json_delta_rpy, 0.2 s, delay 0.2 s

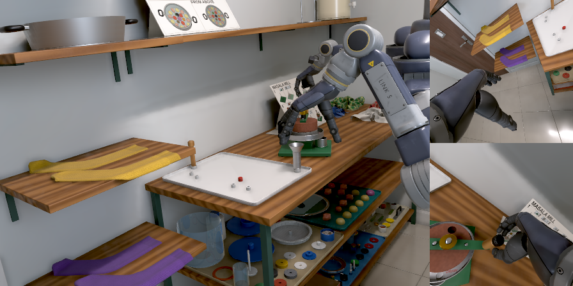R 472 -610 239, -1 0 -100, 93 -37 -1, 36, tips 15 21 125, 24 72 126, 6 72 125, -10 40 62, -21 40 56. L 322 350 308, 0 0 -100, -100 0 0, 96, tips 15 12 123, 21 -106 124, 4 -106 125, -13 -107 122, -28 -104 102. Base. Camera 198 1249 567, 36 -89 -27, -93 -35 -9

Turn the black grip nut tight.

{"right": {"position": {"x": -0.7, "y": -0.3, "z": -0.7}, "rotation": {"roll": -0.3, "pitch": 0.0, "yaw": 20.0}, "grip": 0.25, "thumb": {"thumb_x": 0.0, "thumb_y": 2.0, "thumb_z": 0.0}, "index": {"index_x": 0.0, "index_y": -3.0, "index_z": 0.0}, "middle": {"middle_x": 0.0, "middle_y": -2.0, "middle_z": 0.0}}}
